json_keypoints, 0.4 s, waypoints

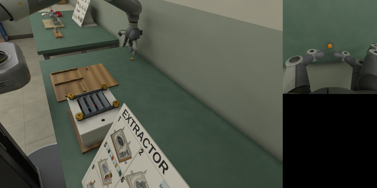R 783 180 50, -1 0 -100, 26 96 0, 20, tips 0 -25 157, 30 122 160, 0 18 159, -30 122 159. Base. Camera 195 -686 511, 49 61 -63, 80 -59 5
{"arm": {"points": [783.5, 179.9, 170.5, 777.2, 160.2, 50.6, 787.8, 198.9, 50.4], "thumb": [0.0, -25.3, 157.3], "index": [30.3, 121.6, 159.8], "middle": [0.0, 18.0, 159.1], "ring": [-30.3, 122.1, 159.4]}, "base": [0.0, 0.0, 0.000]}

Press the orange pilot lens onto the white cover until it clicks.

{"arm": {"points": [784.1, 180.0, 155.0, 778.8, 160.1, 35.0, 789.4, 200.1, 35.0], "thumb": [0.0, -23.4, 157.4], "index": [30.3, 124.6, 156.8], "middle": [0.0, 21.4, 160.0], "ring": [-30.3, 125.7, 155.7]}, "base": [0.0, -0.1, 0.000]}
